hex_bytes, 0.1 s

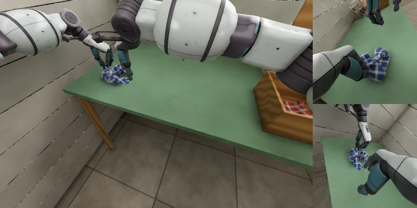R -130 305 504, 1 100 0, -36 0 93, 70, tips 22 13 153, 30 103 155, 6 103 155. L -297 383 685, 0 100 0, -99 0 -17, 0, tips 21 -47 154, 31 -62 155, 6 -59 154. Base. Camera 440, 0 72 69, 100 0 0

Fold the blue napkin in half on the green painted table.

8008008008008008006948008008008008008008008008008008007BD800800800FFF800800800800800800800800800800800800
